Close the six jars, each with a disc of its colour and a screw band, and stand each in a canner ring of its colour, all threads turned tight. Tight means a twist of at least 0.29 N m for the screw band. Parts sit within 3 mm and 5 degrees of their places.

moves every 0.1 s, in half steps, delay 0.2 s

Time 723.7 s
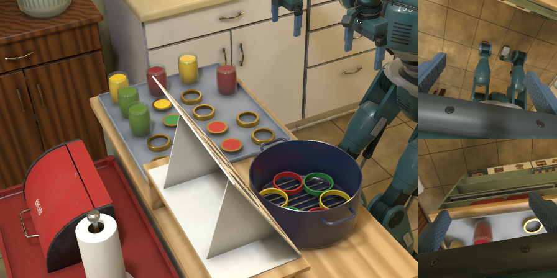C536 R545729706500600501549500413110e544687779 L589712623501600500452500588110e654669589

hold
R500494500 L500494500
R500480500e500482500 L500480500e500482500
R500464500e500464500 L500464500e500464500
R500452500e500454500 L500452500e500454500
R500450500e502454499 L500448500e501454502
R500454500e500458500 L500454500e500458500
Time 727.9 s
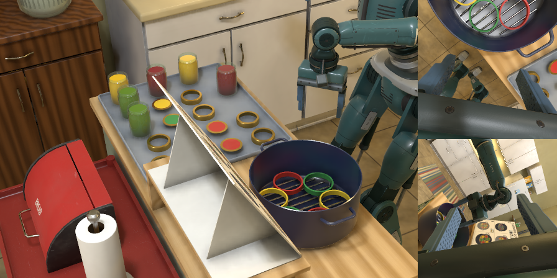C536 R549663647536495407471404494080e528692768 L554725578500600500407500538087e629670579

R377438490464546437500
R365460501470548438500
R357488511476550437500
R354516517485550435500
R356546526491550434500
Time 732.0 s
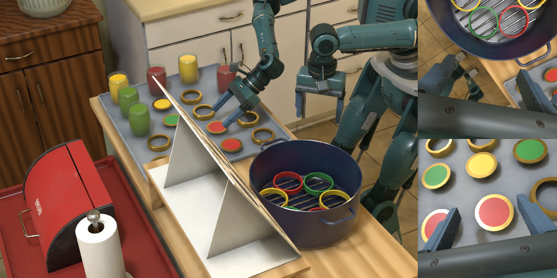C536 R489770640428564474466500594080e532715726 L553726576500600500406500535087e628670580

R486540500
R493530500499500498479
hold
hold
R500500500
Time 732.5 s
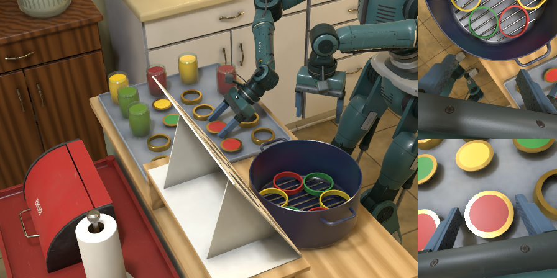C536 R487779640428565474466500594068e533719725 L553726576500600500406500535087e629670579

hold
hold
R502498499500500500494
R501484502
R505464507
R511432531500502500500
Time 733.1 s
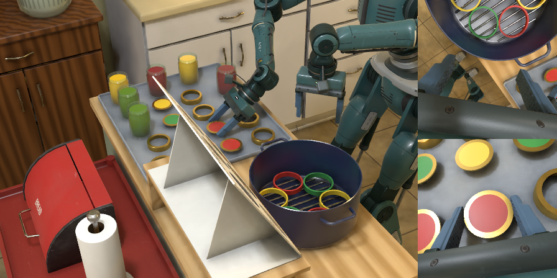C536 R487778640428565474466500594064e533719725 L553726576500600500406500535087e629670579

R523408559500506500500
R536392594500508500500
R546396621502510499500
R552416636502512499500e485450612
R554446635502514499500e496466607
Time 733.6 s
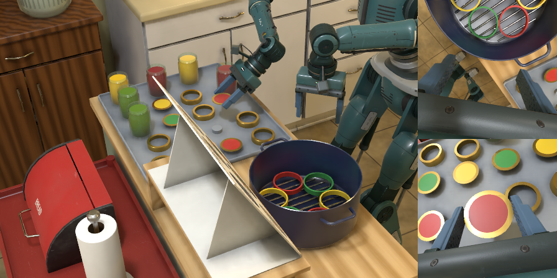C536 R494754658427564476470501595064e526707744 L553726576500600500406500535087e628670579

R551474635501514502500e504478601
R550498633502512499500e513494600
R542516607502510499500
R530524579500508500500
R518528544
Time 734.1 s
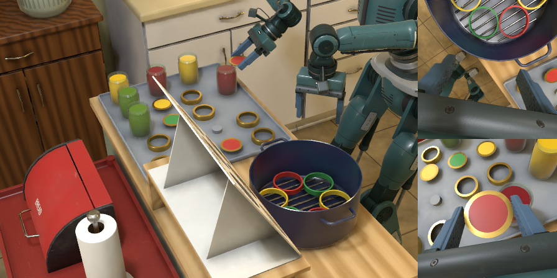C536 R507748690425564484479500598064e528702770 L553725577500600500406500535087e629670580

R507520517
R499510503502502499500
L500500500
R500500500
hold
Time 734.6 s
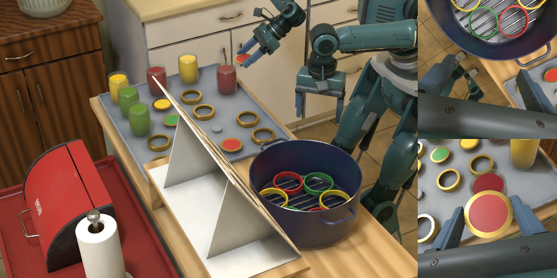C536 R509752696425564486482500598064e529704774 L553726576500600500406500535087e629670580

hold
hold
R486500497 L500494500500488500500
R468500495 L500486500500472500500
R444502492 L500478500500448500500
R433504490 L500476500500430500500
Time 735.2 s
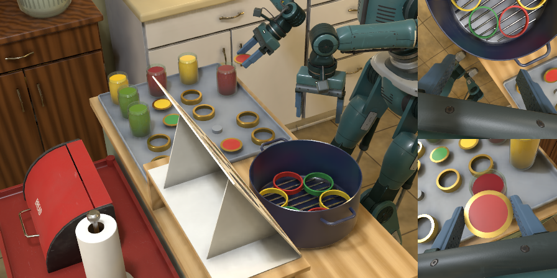C536 R508752696425564486482500598064e529704775 L553725576500600500404500529087e628669580

R446508491 L500482500499418503500
R469512497 L498492504501412502500
R487512499 L491498516501408502500
R496510501 L479498536500412500500
R500512500 L461498570500412500500
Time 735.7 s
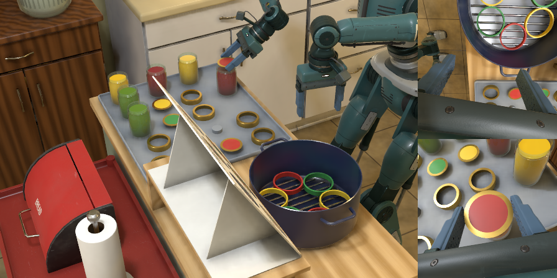C536 R495754694424564486482500598064e529705775 L553721577500600500407500462087e628666581

R500516500499500498500 L444500602501410502500
R500520500 L434512620501410502500
R500522500498500497518 L431528625501410502500
L429558626501410502500e417506552
L428586625501408502500e409522558
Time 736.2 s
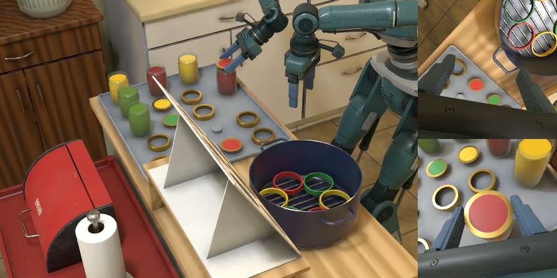C536 R495754694423563487482499598064e529705774 L541722600500600500463500407087e613661592

L429608626501408502500
R502500499 L432614627501410502500
R502506499497500507500 L432616624501412502500e407566583
R497516499496500519500 L433616618502414503500e415578588
R494530499493500539500 L444602602502424503500
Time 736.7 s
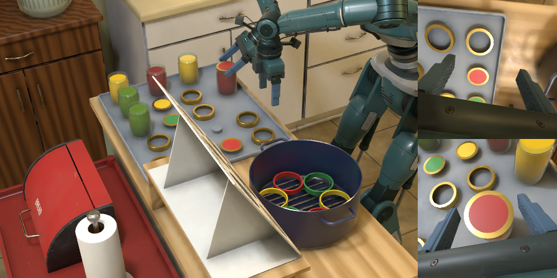C536 R495757694424563486482500598082e529707774 L524746633501600499542499409087e588671611

R492538498488500554500 L459578574499440503500
R493538497488498557500 L476544539499464503500e479544534
R495532496490498548473 L490520514501484502500e492528506
R498520497493500532500 Le498510497
R502508499497500514500
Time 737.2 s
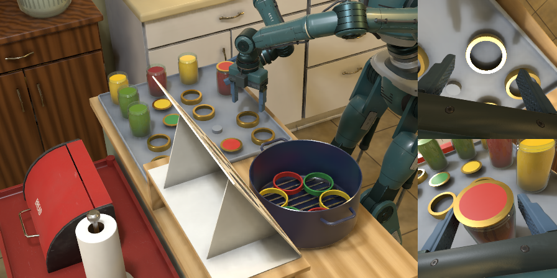C536 R493766694406529483482500598082e531720769 L513767653500600500582500443087e578686625

R502502499499500506500
R500502500
L499500498
hold
hold
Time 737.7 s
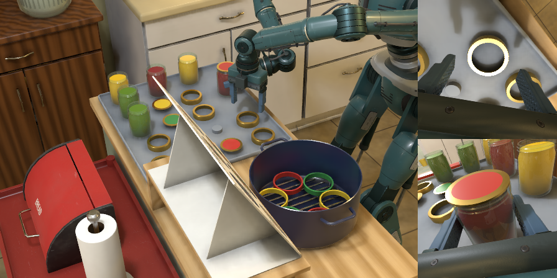C536 R494767694403519482482500598067e531722768 L513767653500600500582500443087e578686625

hold
L499512498
L499526498
L501544497
L501556497
L501550497
L500534500498500501471
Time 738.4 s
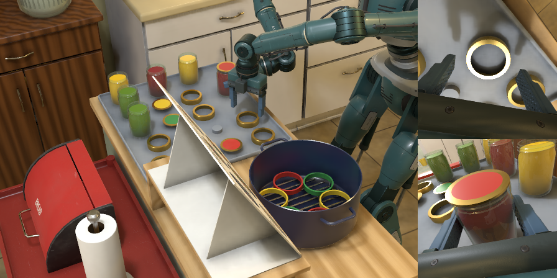C536 R493767694403519482482501598066e531722768 L513773653500600500582500443087e577691625

L500518500
hold
hold
hold
hold
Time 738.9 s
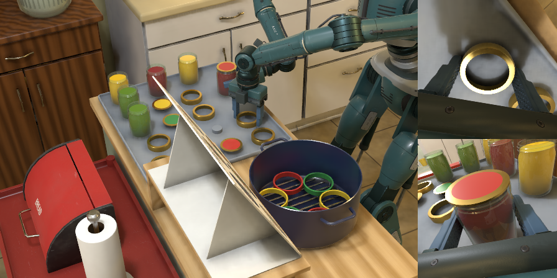C536 R493767694403519482482500598066e531722768 L513780653500600499582500443071e576694626

L500496500
L500480500
L498458501502494499500
R500500500 L498420501502476499500
R500492500 L500386500500454500500
R503468501 L503364501500426500500
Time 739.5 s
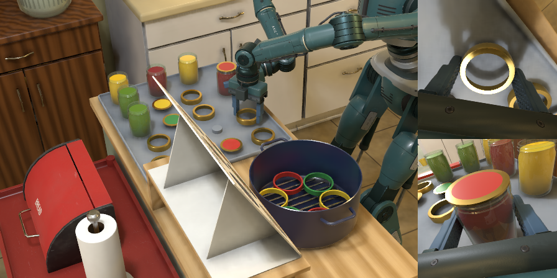C536 R493768694403519482482500598067e531722768 L513774653500600500584500446071e577688625

R505440497 L503360501503404501500
R519416478500498500500e488460493 L501356502503392501500
R534406455501496502500 L503364505502392499500
R558408426501494502500 L512384518500398500500
R573426409500494500500 L527414532501410502500
